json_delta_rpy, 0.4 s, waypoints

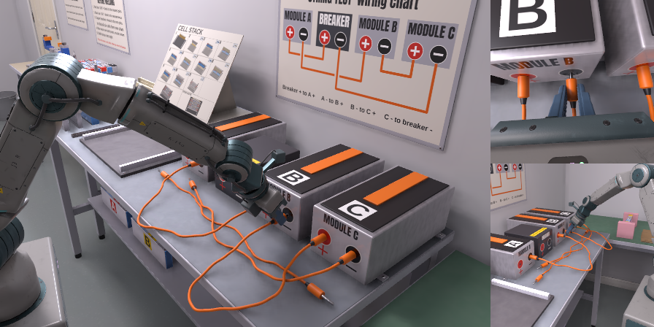R 663 -164 917, 55 10 -83, 18 -98 1, 16. Camera 211 -850 1451, 42 80 -43, 88 -47 0

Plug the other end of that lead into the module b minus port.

{"arm": {"position": {"x": 19.9, "y": 4.9, "z": 0.2}, "rotation": {"roll": 0.0, "pitch": -0.7, "yaw": 0.0}, "grip": 0.00}}
